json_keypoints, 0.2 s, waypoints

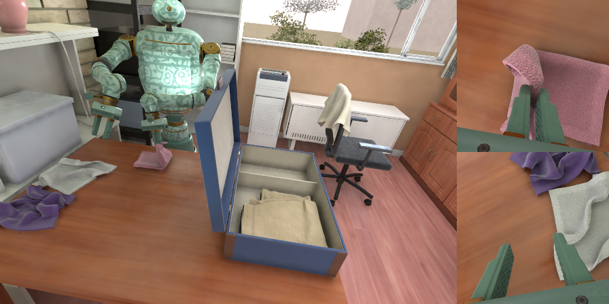R 702 -109 222, 51 -16 -85, -29 -96 0, 47. L 546 68 110, 30 21 -93, 1 -98 -22, 8. Base. Camera 1522 431 709, -85 -2 -52, -8 99 9
{"right": {"points": [640.5, -90.3, 323.4, 711.6, -77.1, 222.0, 692.0, -141.0, 221.9]}, "left": {"points": [509.6, 42.6, 221.4, 546.1, 54.7, 106.9, 545.9, 81.8, 113.0]}, "base": [0.0, 0.0, 0.000]}

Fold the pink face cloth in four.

{"right": {"points": [640.5, -90.3, 323.4, 711.6, -77.1, 222.0, 691.9, -140.9, 221.9]}, "left": {"points": [504.7, 17.3, 208.7, 544.4, 34.0, 96.0, 544.2, 58.6, 102.4]}, "base": [0.1, -0.1, 0.000]}
